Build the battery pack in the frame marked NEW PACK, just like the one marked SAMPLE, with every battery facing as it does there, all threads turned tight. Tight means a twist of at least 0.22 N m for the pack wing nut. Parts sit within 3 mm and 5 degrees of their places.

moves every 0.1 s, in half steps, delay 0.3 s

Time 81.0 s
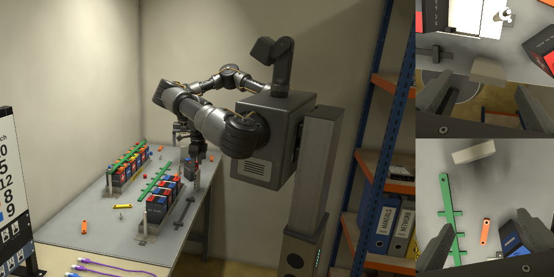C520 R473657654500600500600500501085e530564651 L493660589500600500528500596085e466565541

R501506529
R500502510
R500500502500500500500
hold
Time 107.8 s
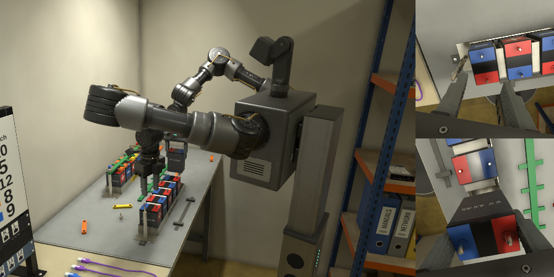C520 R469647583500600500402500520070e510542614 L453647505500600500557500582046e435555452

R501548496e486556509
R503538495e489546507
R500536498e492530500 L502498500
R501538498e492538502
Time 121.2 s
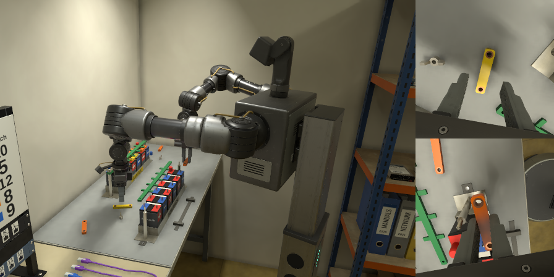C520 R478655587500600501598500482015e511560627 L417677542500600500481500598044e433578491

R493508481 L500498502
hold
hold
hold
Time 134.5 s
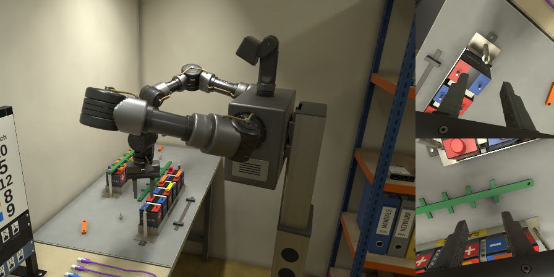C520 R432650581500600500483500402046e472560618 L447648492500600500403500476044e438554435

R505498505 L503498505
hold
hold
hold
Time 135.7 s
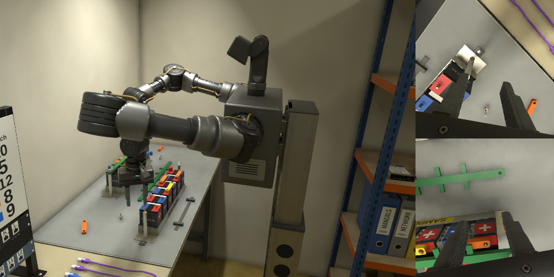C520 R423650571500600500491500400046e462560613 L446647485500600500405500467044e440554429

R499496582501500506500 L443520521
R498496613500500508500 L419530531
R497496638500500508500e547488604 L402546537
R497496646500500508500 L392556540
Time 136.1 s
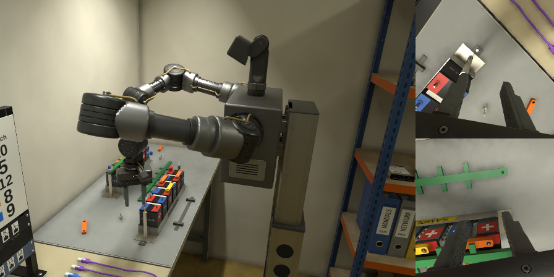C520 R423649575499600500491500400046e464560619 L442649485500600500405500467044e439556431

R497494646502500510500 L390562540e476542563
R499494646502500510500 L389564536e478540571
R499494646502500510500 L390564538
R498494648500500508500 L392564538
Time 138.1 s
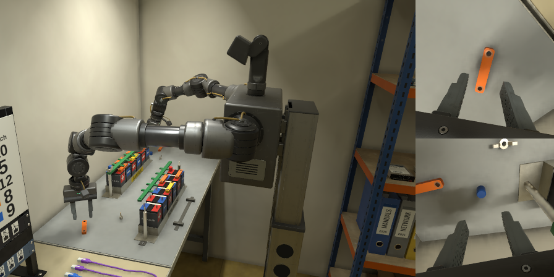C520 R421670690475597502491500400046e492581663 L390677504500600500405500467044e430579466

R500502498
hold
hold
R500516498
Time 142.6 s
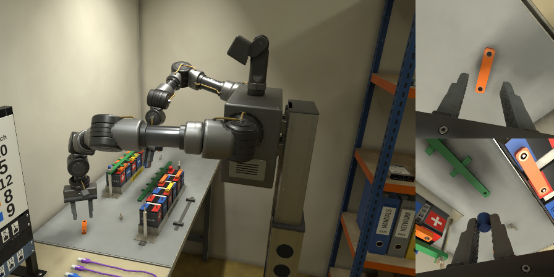C520 R439650559485597480581500441017e466559624 L390677504500600500405500467044e430579466

R522506357500468500500e476506372
R520508358500468500500e484506372
R519510370498470500500e493510382
R517514387498474500500
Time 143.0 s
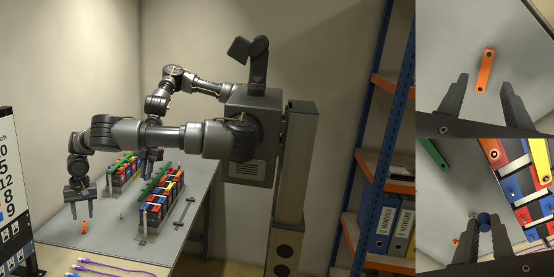C520 R442652536489597477590500457017e461560607 L390677504500600500405500467044e430579466

R513514423500482500500
R508514455500490500500
R502508483
R501504496
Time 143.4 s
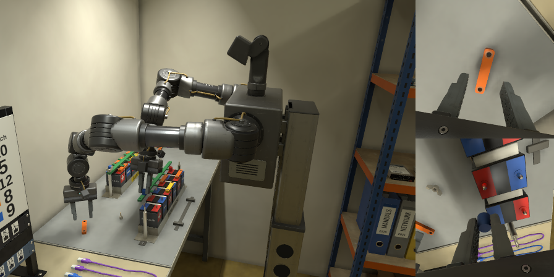C520 R447654509494597475597500477017e459563581 L390677504500600500405500467044e430579466

hold
hold
hold
R500504500
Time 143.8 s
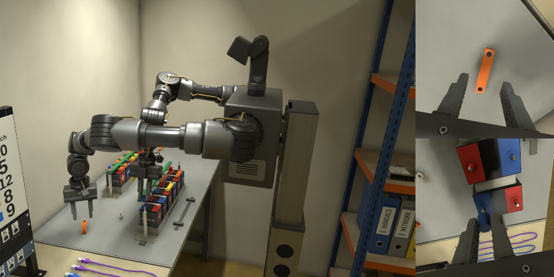C520 R447655505495597475598500480017e459564578 L390677504500600500405500467044e430579466

R502510500
R502516500498498500500
R502520500
R500520502
R500518502
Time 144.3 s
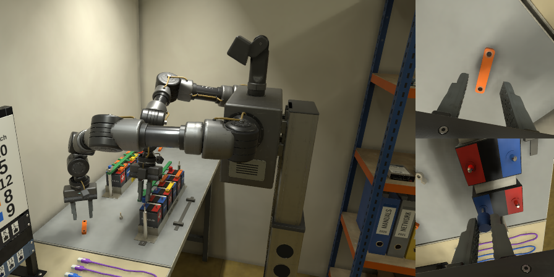C520 R447657505495597475598500480017e459565578 L390677504500600500405500467044e430579466

R500512500
R500508500500500502513
hold
hold
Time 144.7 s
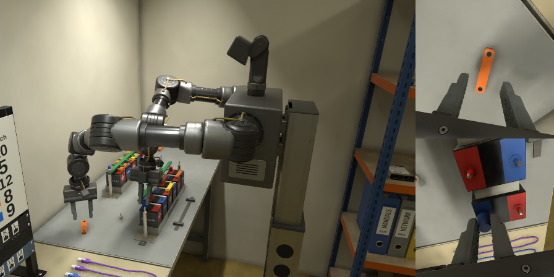C520 R447661505495596474598500481017e458568579 L390677504500600500405500467044e430579466

hold
R500498500
R500484500
R501464504
R499446521500504500500
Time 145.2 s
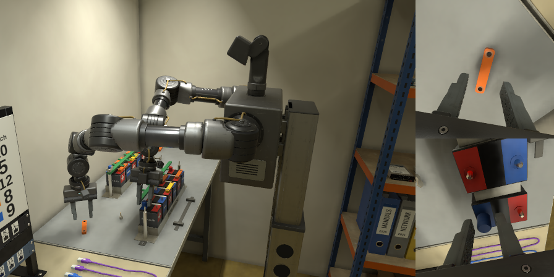C520 R447661505494596474598501481030e458568578 L390677504500600500405500467044e430579466

R497440542498510499540e505450546
R494454579498516500540e503460583
R493476609496522501540e504480612
R490498632496526501540e508500630
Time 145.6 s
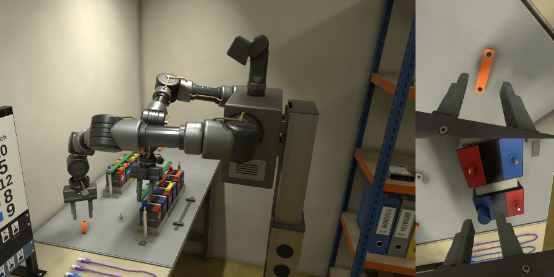C520 R447654507494596474598501479030e459562583 L390677504500600500405500467044e430579466

R490508640494528501540e517506636
R489512644496530501532e526508640
R490510640496530501500e535508633
R490510642496530501500e546510633
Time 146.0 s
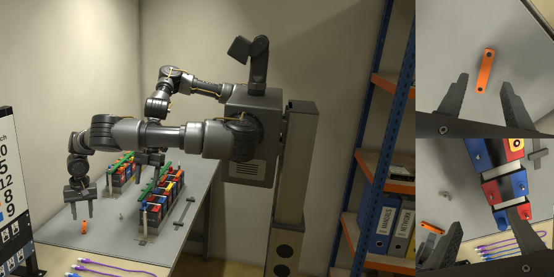C520 R445650527489596473594501465077e460560606 L390677504500600500405500467044e430579466

R490510642495528503500e556514633
R491512644497528503500e565514629
R488512642497528503500e571518619
R489516644497530503500e577520611
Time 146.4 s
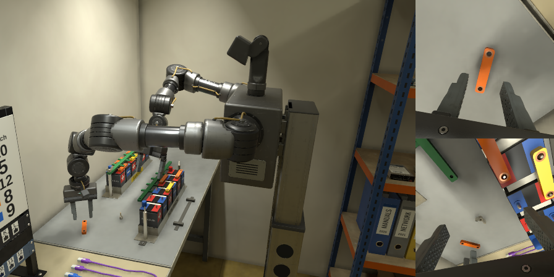C520 R443652554483595473585500448102e469562632 L390677504500600500405500467044e430579466

R488518640497530503500e582524604
R490522642497530503500e586526595
R490524642497528503500e587524584
R488522642497528505500e587524574
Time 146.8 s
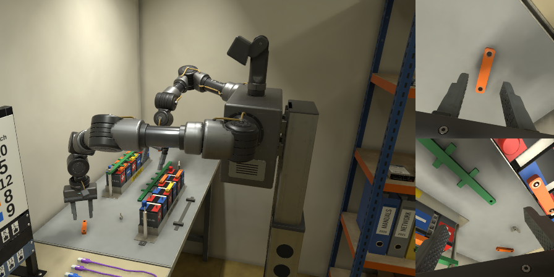C520 R441654581476593474574500433102e483566653 L390677504500600500405500467044e430579466

R488522642499528504500e585520564
R490522642499530504500e583522557
R490524642497530505500e574522544
R490522642497528505500
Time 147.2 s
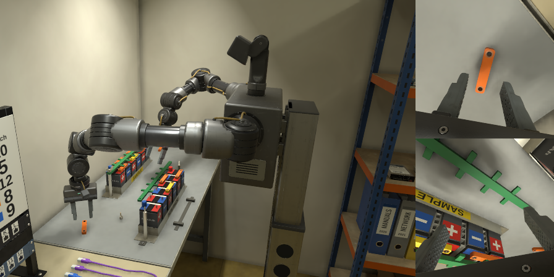C520 R439659608469592477560500420102e499570668 L390677504500600500405500467044e430579466

R490522642499528504500
R490522642499530504500
R488524642499530504500e544516521
R488522642499530506500e534512515
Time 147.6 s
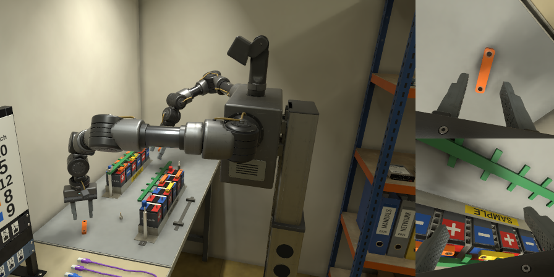C520 R437663635463591481544500410102e513574676 L390677504500600500405500467044e430579466

R490522642499528506500
R491524644499528506500
R491524644499530504500
R491522644501530504500
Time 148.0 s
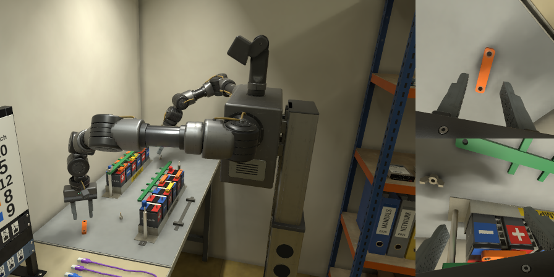C520 R435667659458590487528500404102e519577679 L390677504500600500405500467044e430579466

R490522642501530506500
R489520636501528506500e471528488
R491520627501526506500e463526482
R492514598501520504500e461526482
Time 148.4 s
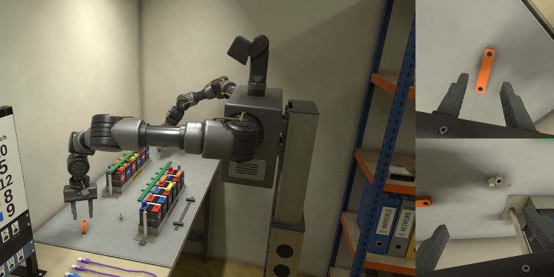C520 R433672689453588496508499400102e519583679 L390677504500600500405500467044e430579466

R495510567500514502500
R497504531
hold
hold
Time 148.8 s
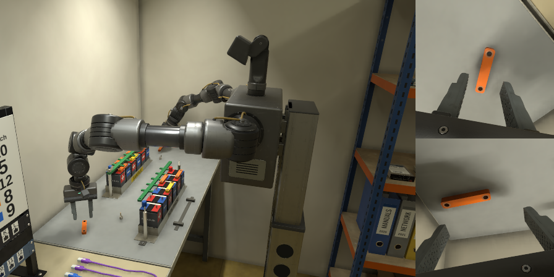C520 R431676712450587503492499400102e513588676 L390677504500600500405500467044e430579466

hold
hold
R498516500
R498534500502500501500
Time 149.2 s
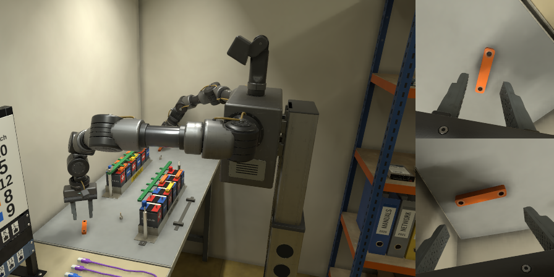C520 R431676714450587504491500400102e512588675 L390677504500600500405500467044e430579466

R500550500
R500554500
R500542500
R500526500500502500472
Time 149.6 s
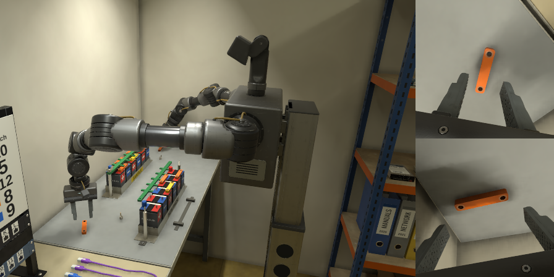C520 R431681714450586505491500400102e510592674 L390677504500600500405500467044e430579466

hold
hold
hold
hold
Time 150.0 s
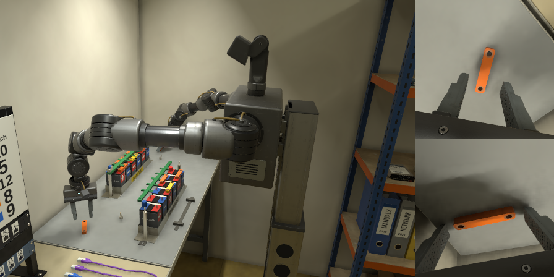C520 R431687714450586505490500401089e508597672 L390677504500600500405500467044e430579466

hold
R500498500500500500494
R500486500
R500468492500496500500
R504446456500480500500
R507432414500462500500
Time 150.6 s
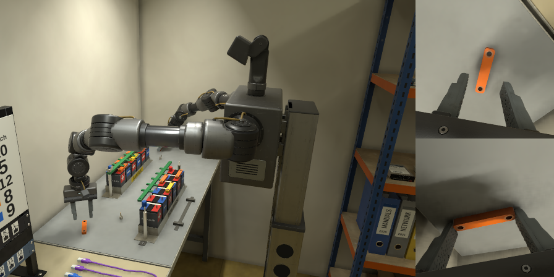C520 R431687714450586505490500401078e509597672 L390677504500600500405500467044e430579466

R511426378500446500500e552422531
R511428364500440500500
R512430358498436500500
R512432358498436499500
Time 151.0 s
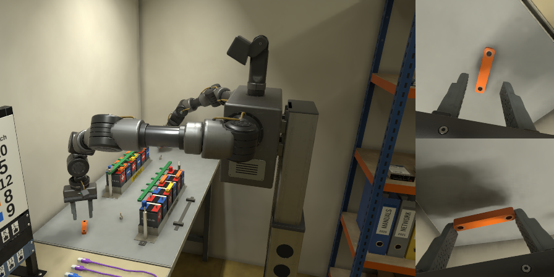C520 R431677705450586498505501400078e517586678 L390677504500600500405500467044e430579466

R514434359498436499500
R514436359500436498500
R516444357500434500500
R515454355500434500500
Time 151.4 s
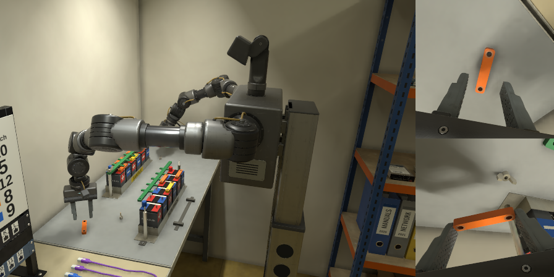C520 R434664679454586479543501410078e522576680 L390677504500600500405500467044e430579466

R517472352500432498500
R518486348500430498500
R518496348500430498500
R519498346498430499500
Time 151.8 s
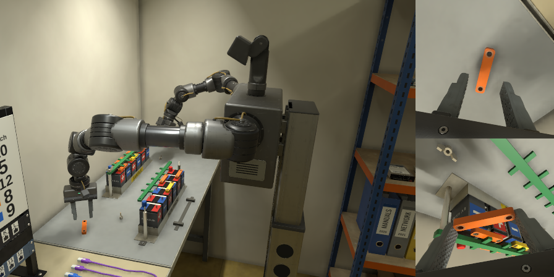C520 R436655656465586464573501431078e520571679 L390677504500600500405500467044e430579466

R520500349498430500500e414482450
R522500349500430500500
R521500353500430500500
R521498351500430498500
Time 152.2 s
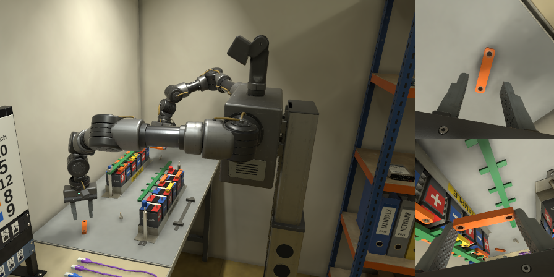C520 R440653624487587452597500475078e504568671 L390677504500600500405500467044e430579466

R519498354500430498500
R520498356500432500500e400480388
R520498356500432500500
R520498358500432500500
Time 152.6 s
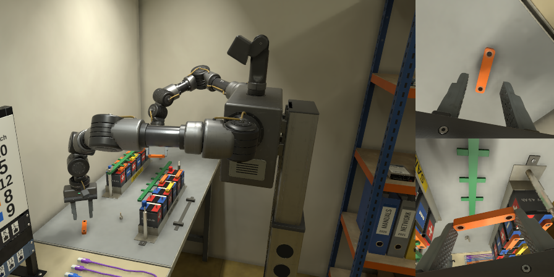C520 R444653596511587451598500521078e485565656 L390677504500600500405500467044e430579466

R518498358500430500500
R517500361500430500500
R517500362500432500500
R517500362500434500500e460484310
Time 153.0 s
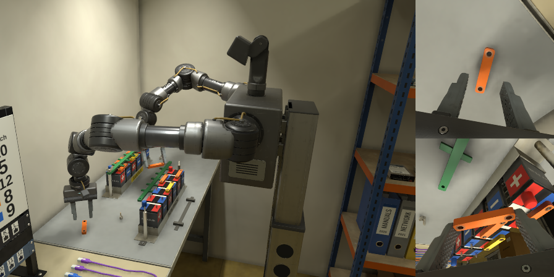C520 R448653569531587461578500562078e468561630 L390677504500600500405500467044e430579466

R515504371500438502500
R512508386500444502500
R510512420498460500500
R506512454498476500500
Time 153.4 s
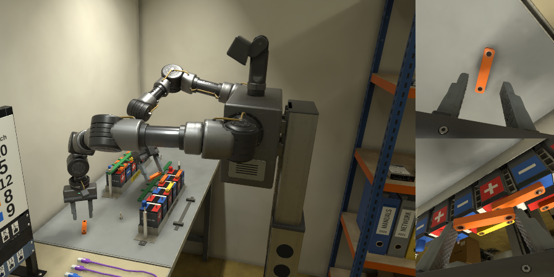C520 R451653543545587478544500590078e459559595 L390677504500600500405500467044e430579466

R500510484
hold
R500500502500500500500
hold
